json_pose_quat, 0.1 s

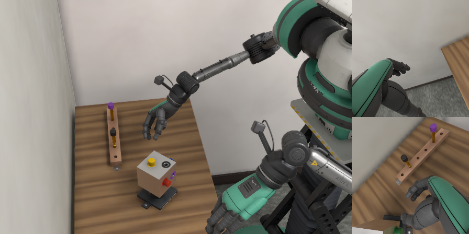R 491 -290 962, 49 62 -61, 34 -78 -52, 33, tips 15 23 125, 23 71 125, 7 71 125, -10 41 66, -21 40 59. L 486 295 1241, 0 -1 -100, -100 -5 0, 96, tips 15 12 123, 21 -106 124, 4 -106 125, -13 -107 122, -28 -104 102. Base. Camera 819 812 2076, -26 -70 -67, -94 35 1
{"right": {"position": [0.491, -0.290, 0.962], "rotation": [0.319, -0.893, -0.082, -0.306], "gripper": 0.033, "thumb": [0.015, 0.023, 0.125], "index": [0.023, 0.071, 0.125], "middle": [0.007, 0.071, 0.125], "ring": [-0.010, 0.041, 0.066], "little": [-0.021, 0.040, 0.059]}, "left": {"position": [0.486, 0.295, 1.241], "rotation": [0.004, 0.726, -0.688, 0.000], "gripper": 0.096, "thumb": [0.015, 0.012, 0.123], "index": [0.021, -0.106, 0.124], "middle": [0.004, -0.106, 0.125], "ring": [-0.013, -0.107, 0.122], "little": [-0.028, -0.104, 0.102]}, "base": [0.000, 0.000, 0.000]}

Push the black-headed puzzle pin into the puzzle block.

{"right": {"position": [0.511, -0.313, 0.967], "rotation": [0.267, -0.919, -0.135, -0.257], "thumb": [0.015, 0.022, 0.125]}, "left": {"position": [0.486, 0.295, 1.240]}}
